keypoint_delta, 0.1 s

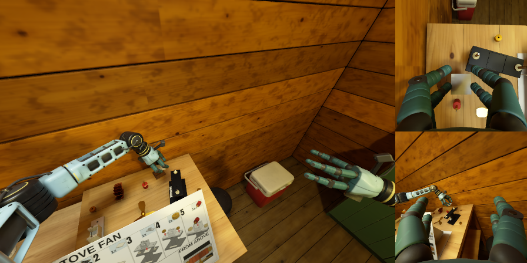R 353 343 275, -76 7 65, 62 37 69, 112, tips 19 -66 131, 19 66 131, -19 66 131, -19 -66 131. L -180 573 450, 37 91 17, 45 -2 -89, 33, tips 19 25 131, 19 -25 131, -19 -26 131, -19 26 131. Base. Camera 713, 0 62 78, 100 0 0

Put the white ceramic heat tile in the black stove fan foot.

R500500500 L560483470476510475491510481t500500500i500500499m500511497r500490497 B500500500
